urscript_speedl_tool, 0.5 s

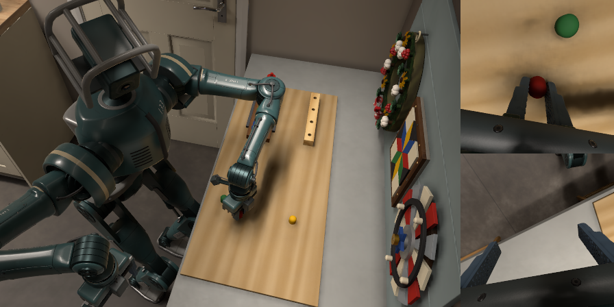R -257 881 300, 0 100 0, 47 0 88, 110. L 34 1082 628, 0 100 0, 65 0 76, 23. Base. Camera 1121, 0 78 63, 100 0 0

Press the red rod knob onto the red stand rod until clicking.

speedl(in_tool([0.000, 0.000, 0.000, 0.00, 0.00, 0.00]), a=5) # right
rq_move(0) # right
speedl(in_tool([0.066, 0.189, -0.097, 0.00, 0.00, 0.00]), a=5) # left
rq_move(255) # left
set_base([0.000, 0.000, 0.000])
